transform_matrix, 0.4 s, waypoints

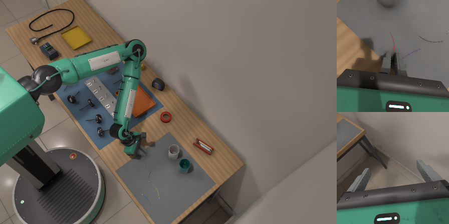R 527 -314 206, 60 53 -60, 63 -78 -5, 110. L 434 400 16, 49 21 -84, 43 -90 2, 10. Camera 840 29 1389, -30 40 -87, 76 65 4
right matrix: 0.489 0.629 0.604 0.527 0.346 -0.776 0.528 -0.314 0.801 -0.049 -0.597 0.206; gripper: 0.110
left matrix: 0.758 0.426 0.493 0.434 0.371 -0.904 0.212 0.400 0.536 0.022 -0.844 0.016; gripper: 0.010

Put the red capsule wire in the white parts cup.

right matrix: 0.489 0.629 0.604 0.528 0.346 -0.776 0.528 -0.314 0.801 -0.050 -0.597 0.206
left matrix: 0.762 0.418 0.494 0.432 0.364 -0.908 0.207 0.400 0.535 0.022 -0.844 0.016
